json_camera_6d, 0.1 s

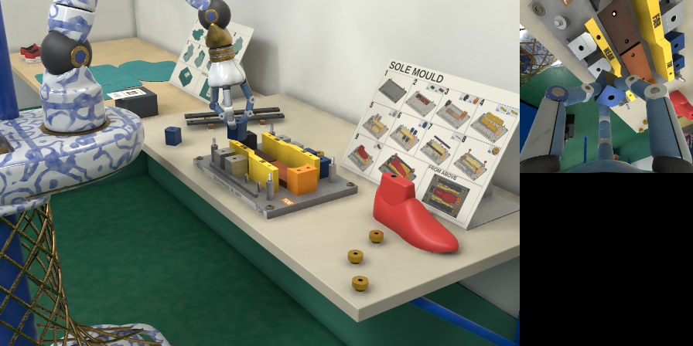R -59 -123 1572, 17 94 30, 83 2 -55, 27, tips 0 -17 143, 23 8 145, -23 9 145. Base. Camera 1487, -1 -92 -40
{"arm": {"position": [-0.059, -0.123, 1.572], "rotation": [0.528, -0.343, 0.777, 0.832, 0.023, -0.555], "gripper": 0.027, "thumb": [0.000, -0.017, 0.143], "index": [0.023, 0.008, 0.145], "middle": [-0.023, 0.009, 0.145]}, "base": [0.000, 0.000, 0.000]}

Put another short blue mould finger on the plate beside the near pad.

{"arm": {"position": [-0.054, -0.120, 1.555], "rotation": [0.356, -0.370, 0.858, 0.918, -0.035, -0.396], "gripper": 0.012, "thumb": [0.001, -0.011, 0.140], "index": [-0.012, 0.002, 0.125], "middle": [0.011, 0.000, 0.126]}, "base": [0.000, 0.000, 0.000]}
